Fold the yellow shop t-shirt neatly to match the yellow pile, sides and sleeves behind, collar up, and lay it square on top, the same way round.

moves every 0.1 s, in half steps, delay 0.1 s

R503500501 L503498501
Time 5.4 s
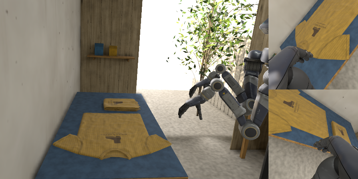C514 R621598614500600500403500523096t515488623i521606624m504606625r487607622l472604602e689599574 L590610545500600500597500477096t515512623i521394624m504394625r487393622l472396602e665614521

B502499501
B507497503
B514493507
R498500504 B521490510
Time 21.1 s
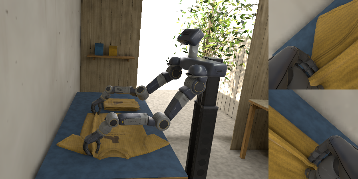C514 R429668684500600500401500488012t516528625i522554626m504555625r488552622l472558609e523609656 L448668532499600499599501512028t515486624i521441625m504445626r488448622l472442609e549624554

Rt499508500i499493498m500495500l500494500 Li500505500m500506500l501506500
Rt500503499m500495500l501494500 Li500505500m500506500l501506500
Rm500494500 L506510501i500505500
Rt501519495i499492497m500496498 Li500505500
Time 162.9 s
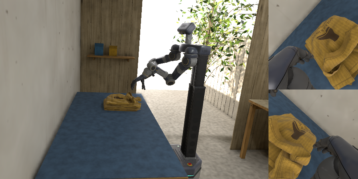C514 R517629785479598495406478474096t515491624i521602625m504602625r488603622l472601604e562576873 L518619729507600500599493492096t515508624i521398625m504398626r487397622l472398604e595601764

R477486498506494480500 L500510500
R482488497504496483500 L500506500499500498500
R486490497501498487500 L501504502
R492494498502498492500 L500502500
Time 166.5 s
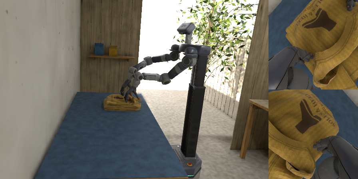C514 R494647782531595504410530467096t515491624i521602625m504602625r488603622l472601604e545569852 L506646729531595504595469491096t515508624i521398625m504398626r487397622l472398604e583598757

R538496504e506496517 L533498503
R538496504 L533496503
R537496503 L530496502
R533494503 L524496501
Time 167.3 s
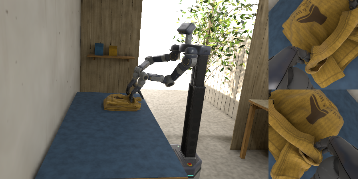C514 R508646784530595504410530467096t515491624i521602625m504602625r488603622l472601604e549568860 L517645730531595504595470491096t515508624i521398625m504398626r487397622l472398604e592603759

hold
hold
hold
L502498499
hold
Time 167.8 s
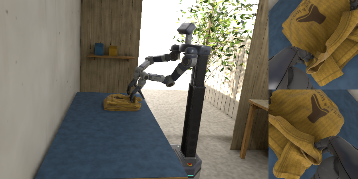C514 R510645784531595504410530467096t515491624i521602625m504602625r488603622l472601604e549568861 L518645730531595504595470491096t515508624i521398625m504398626r487397622l472398604e593603759

hold
hold
hold
hold
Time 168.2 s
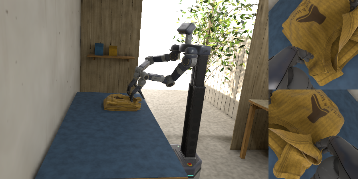C514 R510645784531595504410530467096t515491624i521602625m504602625r488603622l472601604e549568861 L518645730531595504595470491096t515508624i521398625m504398626r487397622l472398604e593603759

hold
hold
hold
hold
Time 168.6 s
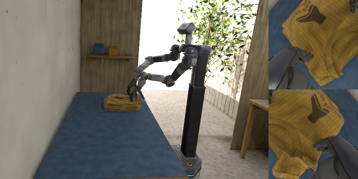C514 R510645784531595504410530467096t515491624i521602625m504602625r488603622l472601604e549568861 L518645730531595504595470491096t515508624i521398625m504398626r487397622l472398604e593603759

hold
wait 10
R506498498 L504500500e499494506
R511496498 L508498502
R516496499 L513498501
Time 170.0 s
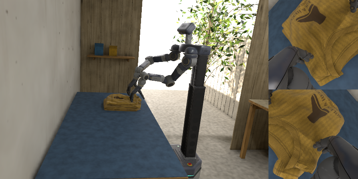C514 R510645784531595504410530467096t515491624i521602625m504602625r488603622l472601604e549568861 L519645730531595504595470491096t515508624i521398625m504398626r487397622l472398604e593603760

R519496500 L515498502
R523498499501502502500e502496506 L519498504501500502500
R525498498499502503500e503494508 L522500505499498503500
R526498500e505500508 L524500504499498503500
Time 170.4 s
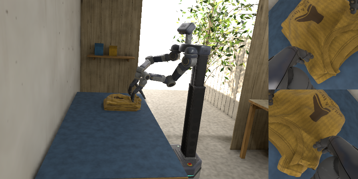C514 R514645784530595504410530468096t515491624i521602625m504602625r488603622l472601604e550568862 L521645731530595504595470491096t515508624i521398625m504398626r487397622l472398604e596604761

R526500500499500503500 L525500503499500503500
R527502502500500504500 L524504501499500503500
R525504503500500504500 L523506502500500504500
R525508503500500504500 L524510501500500504500
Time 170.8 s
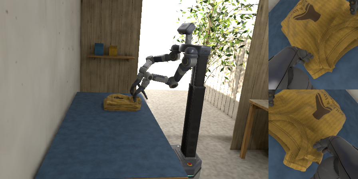C514 R519645785528596503409527468096t515491624i521602625m504602625r488603622l472601604e552568865 L526645732528596503596473492096t515508624i521398625m504398626r487397622l472398604e602607761

R524510501499500506500 L524510501499500506500
R524508501499500506500 L524510501499500506500
R527508502 L524510501500500504500
R525508503499500503500 L523508502
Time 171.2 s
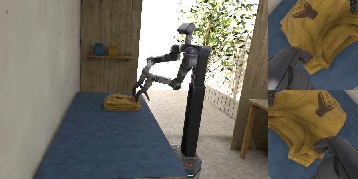C514 R524647785524597503408524468096t515491624i521602625m504602625r488603622l472601604e554571867 L531648733524597503597476492096t515508624i521398625m504398626r487397622l472398604e611611759

R523510502500500504500e505504504 L523508502499500503500
R522508501e504504502 L520508502499500503500
R516506499e504508500 L517508501
R513506499499500503500e506508501 L512506500501500502500
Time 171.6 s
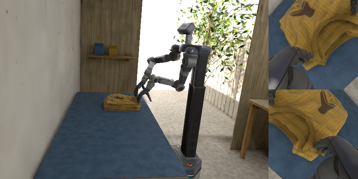C514 R529649786522598503408521468096t515491624i521602625m504602625r488603622l472601604e556573868 L535650733522598503597479492096t515508624i521398625m504398626r487397622l472398604e618613757

R510504501 L509504499
hold
hold
hold
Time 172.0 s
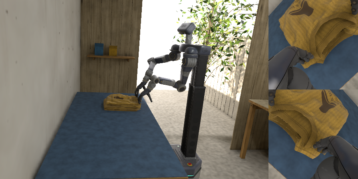C514 R530650786521598502407520468096t515491624i521602625m504602625r488603622l472601604e557574869 L537651733521598503598479492096t515508624i521398625m504398626r487397622l472398604e620613756

hold
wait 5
R503492498 L503492498499500503500
R504482500501498502500 L503482498
R503472501500498504500 L503472498499500506500e496494509
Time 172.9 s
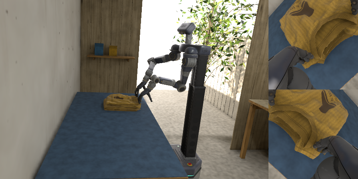C514 R531649786521598502408520468096t515491624i521602625m504602625r488603622l472601604e557573869 L537650733520598503598480492096t515508624i521398625m504398626r487397622l472398604e621613756

R501464502499500506500 L503464498499502506500
R501456502500500507500 L503454498500502507500
R501450502500500507500 L502448496498500508500
R497448502500500507500e496470509 L498448494498500508500
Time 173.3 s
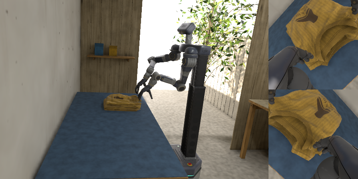C514 R530641787516599502407516467096t515491624i521602625m504602625r488603622l472601604e557570871 L537641733515599502598485491096t515508624i521398625m504398626r487397622l472398604e620612758

R494450502500500507500e496470509 L495450492500500507500
R488450503500500507500e498472508 L490450492500500507500
R483450503500500507500e498472508 L485450491498500508500
R481452503498500508500e499472506 L480452491498500508500
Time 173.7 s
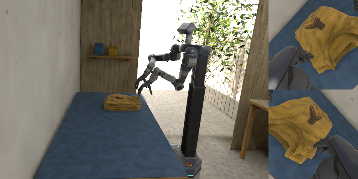C514 R528629788510599502406510467096t515491624i521602625m504602625r488603622l472601604e557564873 L535630731509600501599491491096t515508624i521398625m504398626r487397622l472398604e616611760

R476452503498500508500 L477452491500500507500
R472452504500500507500 L475452490500500507500
R471454502500500507500 L471454488500500507500
R472460501499500506500 L474460488499500506500
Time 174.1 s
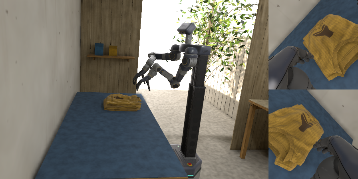C514 R521619788504600501406504467096t515491624i521602625m504602625r488603622l472601604e557558874 L529619729503600500600497491096t515508624i521398625m504398626r487397622l472398604e606607762

R473468503499500506500 L476466489499500506500
R479476501 L482476490500500504500
R488482500499500503500 L489484493
R494490499 L495490496
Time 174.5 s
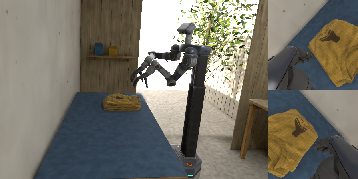C514 R515612789501600500406501467096t515491624i521602625m504602625r488603622l472601604e557555875 L523613727500600500600500492096t515508624i521398625m504398626r487397622l472398604e598603763

R500496500501500502500
hold
R503500498
hold
hold
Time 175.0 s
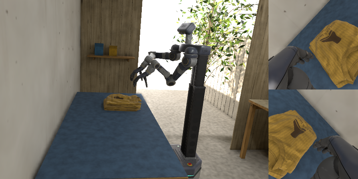C514 R515612789500600500406500467096t515491624i521602625m504602625r488603622l472601604e557554875 L523612727500600500600500491096t515508624i521398625m504398626r487397622l472398604e596602764

Lt505498501i500498499m500499500
Lt531480501i501486494m500491499r500497499
Lt555450489i503469482m500480497r499487496l497495497
Lt552424469i505464476m500459484r497470486l493488492
Lt517416454i505470476m500464483r496470484l490482485
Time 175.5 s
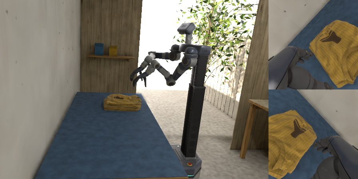C514 R515612789500600500406500467096t515491624i521602625m504602625r488603622l472601604e557554875 L523612727500600500600500492087t549488625i522385620m504388625r487392621l471398603e596602764

Lt485435461i503485485m501475482r496474481l491484485
Lr498488490l495492491
Lt486488494i500497496m500495494r499493493l498496495
Lt493497499l499497496
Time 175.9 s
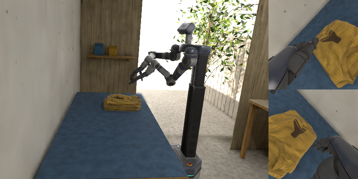C514 R515612789500600500406500467096t515491624i521602625m504602625r488603622l472601604e557554875 L523612727500600500600500492030t563400576i526360601m505349605r483358600l461381590e596602764

Rt505503501i500503499 Lt497498499
Rt533523501i501510496m500509499r500503499l500501500
Rt556552488i503526487m500520497r499512496l497505497
Rt551577468i505532479m500541484r497530487l494509494 Lt499500500
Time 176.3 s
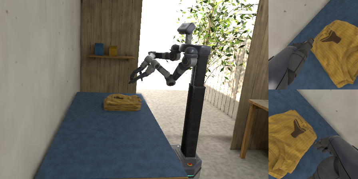C514 R515612789500600500406500467093t526497626i521606624m504605625r488603621l472601604e557554875 L523612727500600500600500492028t556396574i526359601m504347602r482355598l461380589e596602764

Rt514584454i504527479m501536483r496531484l491514489 Lt501500500
Rt486561463m501526482r496526482l492514488 Lt500500501
Rt479532481i501507493r498513488l495509491
Ri501503496m500505494r499506493 Lt499500500
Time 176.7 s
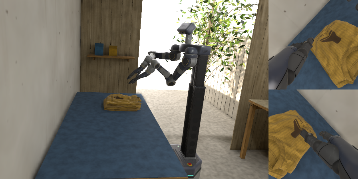C514 R515612789500600500406500467038t571591582i526640601m504649608r483638604l463616593e557554875 L523612727500600500600500492028t557396574i526359601m504347602r482355598l461380589e596602764

Rt493504499l499502497
R498500497t496502499i500502497 L497502499499500503500
R491504494499498503500t497502499i500502497l499505494e497500499 L491506501500502504500
R483510492497496507500e498506497 L482510505502502506500t498499500e503500501
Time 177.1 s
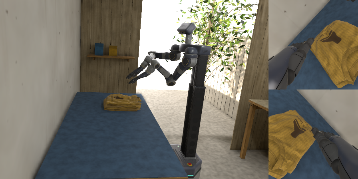C514 R514612789500600500406500467030t557603576i526641600m504653602r483644598l461619590e557554875 L522612727499600500600501492028t556397574i526359601m504347602r482355598l461380589e597602763

R472516489496496509500e497516495 L470514505502504511500t501500500e504502500
R464520485496496512500t501500500e495524492 L462520507501504513500t501500500e506508494
R459526483495496515500e496530490 L455528507501504516500e506512491
R456530483493496516500t501500500e498536489 L453530508502506518500
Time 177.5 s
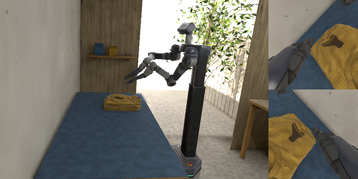C514 R508616787494600498407493464029t556604575i526641600m504654602r483644597l461621588e556557874 L515615729493600501599507489028t556396574i526359600m504347602r482355598l461380589e598603763

R456532483493496516500t499500500e499540487 L453532508502506515500t501501500
R457532484495496515500e500538488 L455534507502504515500
R458534486494496513500t499500500e500540486 L457536506502504515500t499500500
R461536487494496513500e502542485 L458538505502504515500
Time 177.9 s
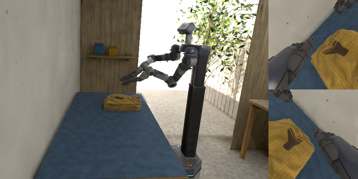C514 R497623783483598493410481462029t556604575i526641600m504654602r483644597l461621588e556565871 L504623731481598503597519485028t557397574i526359600m504347602r482355598l461380589e599606760

R463538486494496513500e503544482 L459538507501504513500
R464538485494496513500e502542480 L462538507503502512500
R465540486495496510500e503542479 L462540507503502512500
R466542488496498509500e504542476 L464542506503504512500
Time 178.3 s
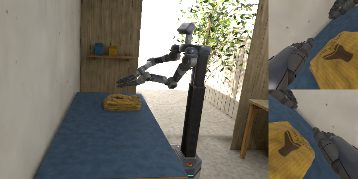C514 R487632780474596488413471460029t555604575i526641600m504654602r483644597l461621588e556574867 L493632733472596505594529483028t555396574i526359600m504347602r482355598l461380589e598608757

R466540488495498510500 L465542505502504511500
R466540488495498510500 L467542504501502509500
R469542489496498509500 L468542506502502511500
R469544489495498508500 L468544506502502511500
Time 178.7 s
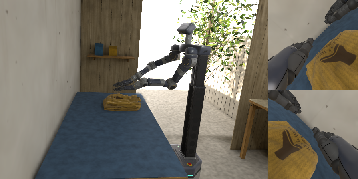C514 R479641777468593484416464459029t555604575i526641600m504654602r483644597l461621588e557584862 L485641734465593507591536481028t555396574i526359600m504347602r482355598l461380589e596609754

R469548489495498508500 L467548504501502509500
R472550489497498507500 L468550506501502509500
R475552490497498507500 L473552505503502508500
R481552493497500507500 L483554503l499498497
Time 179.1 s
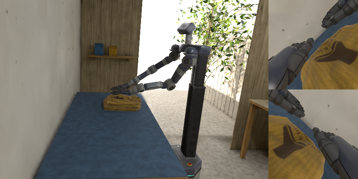C514 R472652775463591481419459458029t555604575i526641600m504654602r483644597l461621588e560593854 L477652736459591509588542480028t555396574i526359600m504347602r482355598l461380589e593610749

R493554497 L494556502e484498482
R500552500 L500552500e487498482
R503546501 L502544499e488500481
R503536501 L502536499
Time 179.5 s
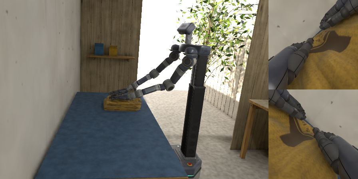C514 R469665774461590480420456459029t555604575i526641600m504654602r483644597l461621588e565603844 L474665737457590510588544480028t555396574i526359600m504347602r482355598l460380589e589610744

R502524499 L503526501
R502514499 L503514501
R503506501l500499500
hold
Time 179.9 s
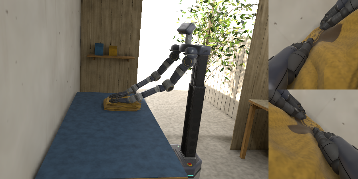C514 R469671774461590480420456459029t555604575i526641600m504654602r483644597l461621587e568608838 L474671737457590510588544480028t555396574i526359600m504347602r482355598l460380589e588610741

Ri501503495 L502498499
Rt500501500i501504495l499504495
Ri501504494
Ri500503496l499504495
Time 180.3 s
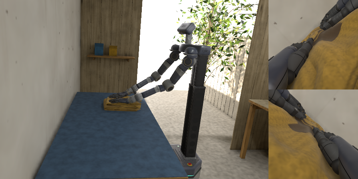C514 R469671774461590480420456459029t556604575i527642599m504654602r483644597l461619590e569608837 L474671736457590510588544480028t555396574i526359600m504347602r482355598l460380589e588610741

Rt501500500i500502498
R503496501t500500499 L503496501t501500500
Ri500502498
Rt499500500
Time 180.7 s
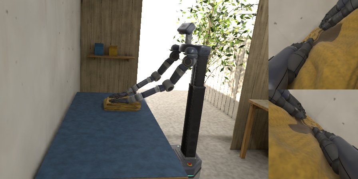C514 R469671774461590480420456459030t557604574i527644596m504654602r483645597l461621588e569608838 L474671736457590510588544480028t556396574i526359600m504347602r482355598l460380589e588610741

Rt498501501 Lt499500500
Rt500500501i500501499
Rt499500500
Rt501500500
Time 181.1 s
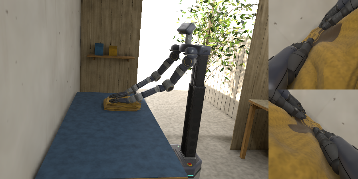C514 R469671774461590480420456459030t556604574i527644596m504654602r483645597l461621588e569608838 L474671737457590510588544480028t555396574i526359600m504347602r482355598l460380589e588610741

Rt499500500
Rt500500501
hold
hold
Lt501500500
Rt500500499
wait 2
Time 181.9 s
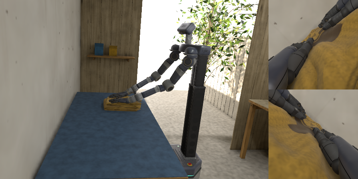C514 R469671774461590480420456459031t555604575i527645595m504654602r483645597l461621588e569608838 L474671737457590510588544480028t556396574i526359600m504347602r482355598l460380588e588610741

Lt499500500
Rt501500500
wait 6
Rt499500500 Ll500498497
hold
hold
hold
hold
hold
Rt501500500 Li501497496
hold
hold
hold
hold
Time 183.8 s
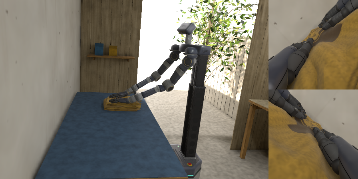C514 R469671774461590480420456459031t555604574i527645595m504654602r483645597l461621588e569608838 L474671737457590510588544480029t555396574i527358599m504347602r482355598l461379588e588610741

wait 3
Rt499500500
hold
hold
Rt499500500
hold
Rt498500501
Rt498501501
Rt497501500
hold
Rl500499500
hold
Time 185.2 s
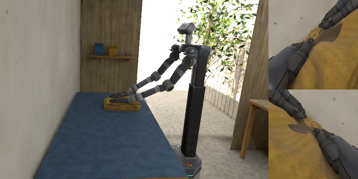C514 R469671774461590480420456459029t551605575i527645595m504654602r483645597l461621587e569608838 L474671737457590510588544480029t555396574i527358599m504347602r482355598l461379588e588610741

L502500499
R503502501l499504495 L502504499
R503504501 L503506501
R502504499 L503506501
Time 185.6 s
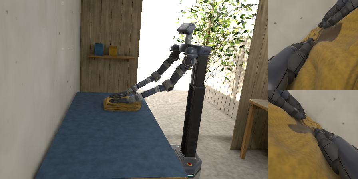C514 R469671774461590480420456459029t551605574i527645595m504654602r483645597l461619590e569608837 L474672736457590510588544480029t555396574i527358599m504347602r482355598l461379588e588610741

R502504499 L503506501
L503506501
R503502501 L502508499
L502508499t501500500i500497496
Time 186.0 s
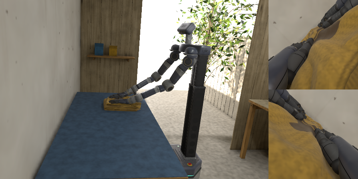C514 R469672774461590480420456459029t550605574i527645595m504654602r483645597l461621588e569609836 L474673737457590510588544480029t555396574i527358599m504347602r482355597l461379588e587610740

R503502501 L503508501l499498497
L503506501l499497496
R502502499 L503504501i500498496
L503504501i500498495l499497495
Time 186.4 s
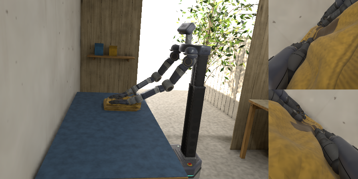C514 R469673774461590480420456459029t550605574i527645595m504654601r483645597l461621588e570609836 L474675737457590510588544480029t556396574i527357598m504347602r482355597l460378587e587610740

R501502502 L502504499t499500500i500498495l499497495
R501502502 L502504499i500497494
R503502501 L504504500i501497493m501500501l500498495
R503502501 L504504500i501496492r500501501l499497494
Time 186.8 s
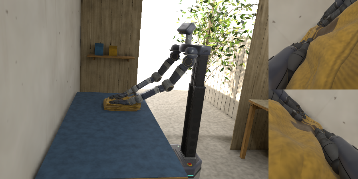C514 R469674774461590480420456459029t550605574i527645595m504654601r483645597l461621588e570610835 L474675737457590510588544480030t555396574i526356597m504347601r482355597l460377585e586610739

R502502499 L503504501i501498495
R502502499 L502504499i500501502l500501502
R503502501 Lm500501501
R503502501 L503504501
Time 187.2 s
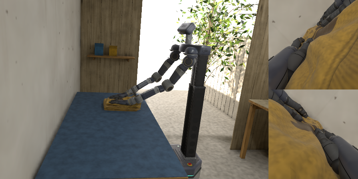C514 R469674774461590480420456459029t550605574i527645595m504654601r483645597l461621588e570610834 L474676737457590510588544480032t555396574i527353590m505346602r482355597l459374580e586610739

R503504501 L503504501t499500501i500503504l501502503
Ll501502503
Rr499500501 Lt498500501m500501501
Rl500499500
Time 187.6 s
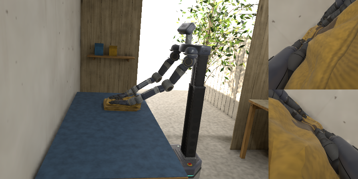C514 R469675774461590480420456459029t550605574i527645595m504654601r483645597l461621588e571611833 L474676737457590510588544480030t554396575i527356595m505346602r482355597l460376584e586610739

Lt498499500l500501501
L503504498i499501502l500501501
Rl499504495 Lt498499499
Rr500500499l499505493
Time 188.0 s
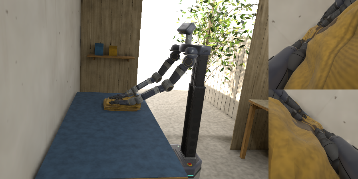C514 R469675774461590480420456459029t550605574i527645595m504654601r482645598l461619590e571611833 L474676737457590510587544480029t553395575i527356596m505347602r482355597l460377585e586610739

Rl499505493 Lt499500500
Rr501500500l499503496
Rl500499500
R500496500 L503498501
